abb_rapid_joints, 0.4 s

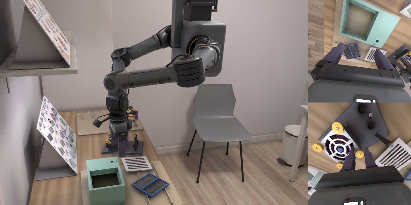R joints 71 0 -106 79 -71 -16 121, 393 47 893, 0 -1 -100, -75 66 -1, 30. L joints 93 61 -107 103 -76 -2 -39, 455 370 1038, 0 0 -100, 17 -98 0, 94. Torso joints 633. Base. Camera 582 1425 1653, -24 -90 -36, -97 24 2
T_ROB_R: MoveAbsJ [70.8,0.0,-106.1,78.9,-71.0,-16.0,120.5], vmax, fine, tool0;
T_ROB_R: g_MoveTo 29.6;
T_ROB_L: MoveAbsJ [92.8,61.3,-106.7,102.6,-75.6,-1.9,-39.2], vmax, fine, tool0;
T_ROB_L: g_MoveTo 94.0;
Set_torso [632.5];
Set_base [0.0,0.0,0.0];

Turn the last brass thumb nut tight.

T_ROB_R: MoveAbsJ [77.7,-2.4,-115.7,81.3,-63.6,-8.5,74.4], vmax, fine, tool0;
T_ROB_L: MoveAbsJ [92.9,61.3,-106.7,102.6,-75.7,-1.8,-39.2], vmax, fine, tool0;
Set_base [-0.1,0.1,0.0];
